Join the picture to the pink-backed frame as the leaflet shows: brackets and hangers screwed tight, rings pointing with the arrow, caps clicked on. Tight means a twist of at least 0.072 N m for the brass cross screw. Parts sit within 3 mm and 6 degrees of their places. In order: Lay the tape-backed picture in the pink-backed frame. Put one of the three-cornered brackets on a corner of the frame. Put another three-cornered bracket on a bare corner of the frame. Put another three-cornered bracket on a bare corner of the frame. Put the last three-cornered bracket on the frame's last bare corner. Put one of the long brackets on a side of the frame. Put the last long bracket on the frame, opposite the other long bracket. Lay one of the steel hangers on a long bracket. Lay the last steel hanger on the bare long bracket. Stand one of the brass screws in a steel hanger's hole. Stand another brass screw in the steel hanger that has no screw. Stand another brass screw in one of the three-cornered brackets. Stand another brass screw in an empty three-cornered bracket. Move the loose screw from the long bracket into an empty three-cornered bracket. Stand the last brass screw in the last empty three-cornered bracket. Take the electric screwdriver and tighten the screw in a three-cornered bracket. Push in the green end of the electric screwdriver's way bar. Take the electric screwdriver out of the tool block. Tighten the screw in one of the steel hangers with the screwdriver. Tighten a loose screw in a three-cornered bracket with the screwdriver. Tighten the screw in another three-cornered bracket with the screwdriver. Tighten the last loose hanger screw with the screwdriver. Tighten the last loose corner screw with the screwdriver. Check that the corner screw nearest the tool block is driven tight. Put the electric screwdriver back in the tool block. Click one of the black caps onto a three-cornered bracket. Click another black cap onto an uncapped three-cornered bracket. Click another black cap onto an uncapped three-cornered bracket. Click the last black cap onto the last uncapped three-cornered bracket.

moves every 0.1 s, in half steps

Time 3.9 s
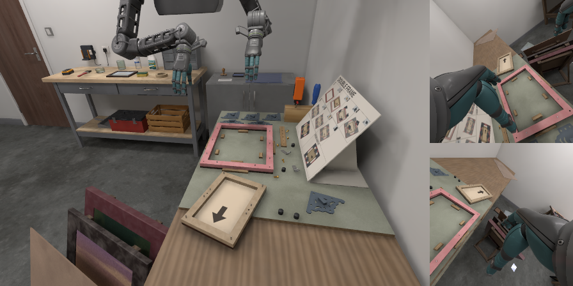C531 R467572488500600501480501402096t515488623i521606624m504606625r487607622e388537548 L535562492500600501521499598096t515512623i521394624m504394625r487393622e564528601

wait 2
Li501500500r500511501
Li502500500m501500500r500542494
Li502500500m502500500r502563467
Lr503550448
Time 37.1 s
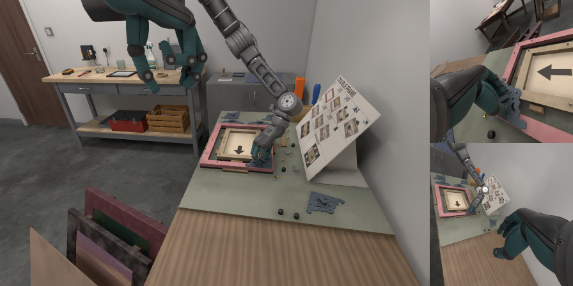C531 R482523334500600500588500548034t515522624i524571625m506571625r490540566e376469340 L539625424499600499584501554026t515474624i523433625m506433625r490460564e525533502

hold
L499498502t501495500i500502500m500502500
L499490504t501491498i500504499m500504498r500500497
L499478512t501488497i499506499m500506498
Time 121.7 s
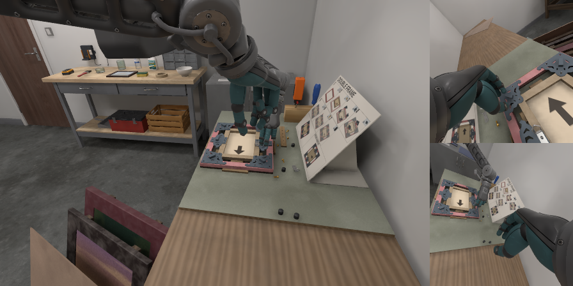C531 R515550347499600501573500568025t515527625i524567626m506567625r490540566e413483325 L544609430496600506523495597021t515471624i523435626m506435625r490460566e527544534

L593506442501476496500
L594518440499476494500
L589536444499476494500
L580550450499476494500
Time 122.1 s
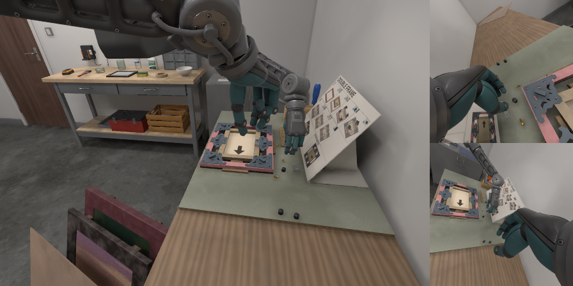C531 R515550347499600501573500568025t515527625i524567626m506567625r490540566e413483325 L563613418496600505506495600021t515471624i523435626m506435625r490460566e529543517

L559556463501480496500
L541556475501486496500
L521536487501492496500
L508514496499496497500
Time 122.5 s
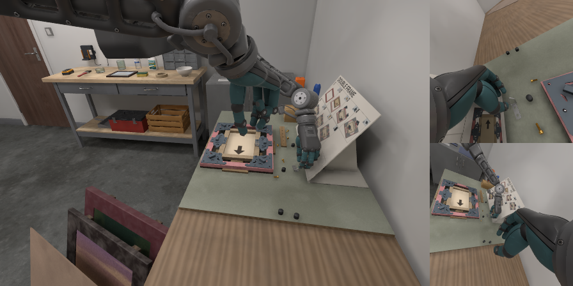C531 R515550347499600501573500568025t515527625i524567626m506567625r490540566e413483325 L572623412498600505495495600021t515471624i523435626m506435625r490460566e526542502

L502502501
hold
hold
hold
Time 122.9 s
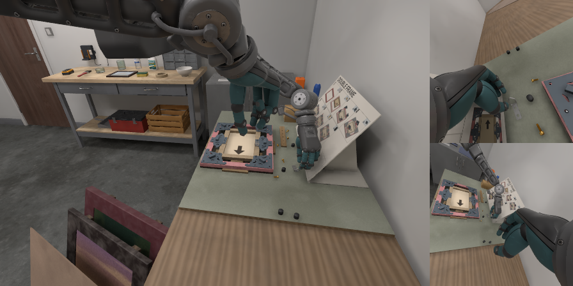C531 R515550347499600501573500568025t515527625i524567626m506567625r490540566e413483325 L572623412498600505494495600021t515471624i523435626m506435625r490460566e526543502

L493508503500506500500
L488518504500512500500
L486524503500514500500
L489526502500512500500e497498486
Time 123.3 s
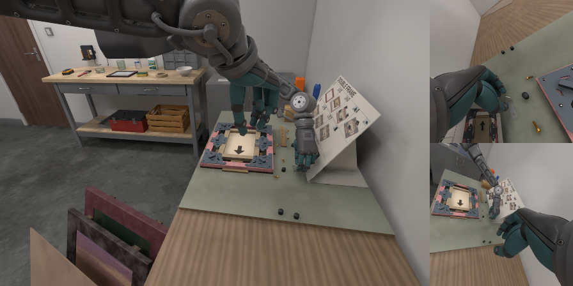C531 R515550347499600501573500568025t515527625i524567626m506567625r490540566e413483325 L570627413499600505502495600021t515471624i523435626m506435625r490460566e524543501

L493524500e500494486
L499520502e499494487
hold
L500504500
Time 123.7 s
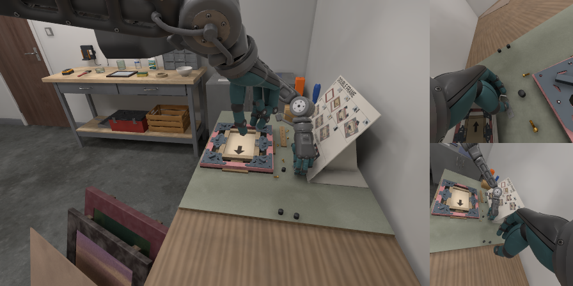C531 R515550347499600501573500568025t515527625i524567626m506567625r490540566e413483325 L569630413499600505503495600021t515471624i523435626m506435625r490460566e524543498

hold
hold
Lt500495500i500506500m500505500
hold
Lt500495500i500506500m500505500
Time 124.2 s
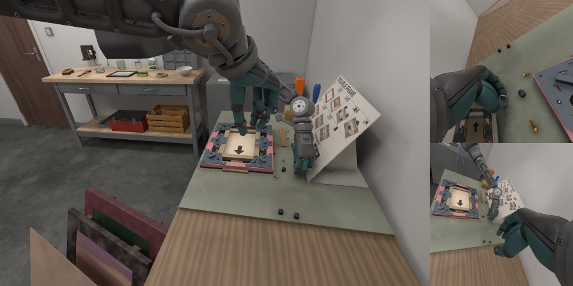C531 R515550347499600501573500568025t515527625i524567626m506567625r490540566e413483325 L569630413499600505503495600012t515467624i523440626m506440625r490460566e524543498

Lt500496500i500506500m500505500
Lt500496500i500506500m500505500
Lt500496500i500506500m500505500
Lt500496500i500505499m500505500
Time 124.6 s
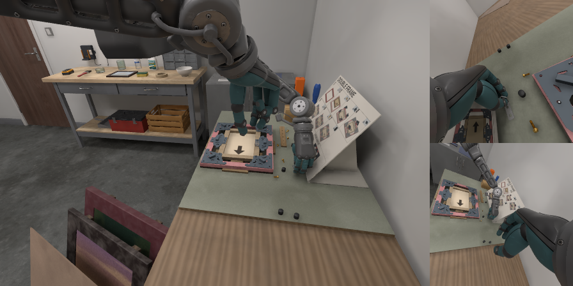C531 R515550347499600501573500568025t515527625i524567626m506567625r490540566e413483325 L569630413499600505503495600001t515463624i524447626m506446625r490460566e524543498

Lt500496500m500505500
hold
Lt501496498i499503499m500501498
Lt501491497i499505499m500503498r500500498
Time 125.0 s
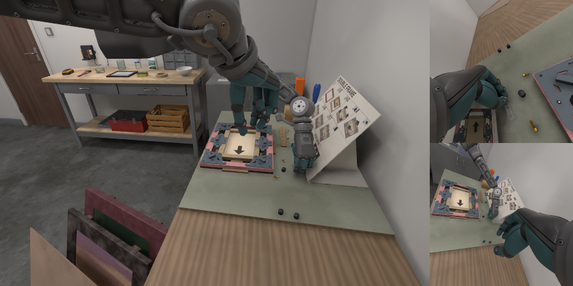C531 R515550347499600501573500568025t515527625i524567626m506567625r490540566e413483325 L569630413499600505503495600000t515461624i524449625m506448625r490460566e524543498

Lt501489496i499505498m499504497r500500497
Li499506498
L500498500m499505498r500500497
L495484504t502490497i498506498m500505498r500500497
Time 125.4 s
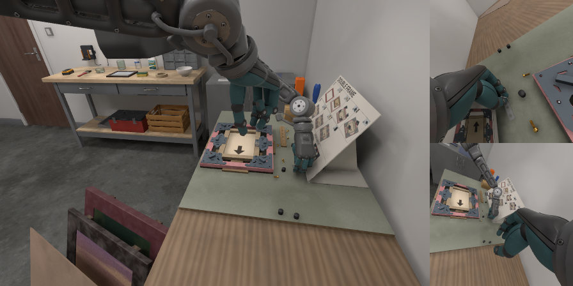C531 R515550347499600501573500568025t515527625i524567626m506567625r490540566e413483325 L569630413499600505503495600000t514460624i524449626m506448625r490459562e524542498

L487468508t502492497i498505498m500504498
L470456523498502499500r500499497
L449452536500504500500
L427458550500506500500t502490497i499505498r500499497
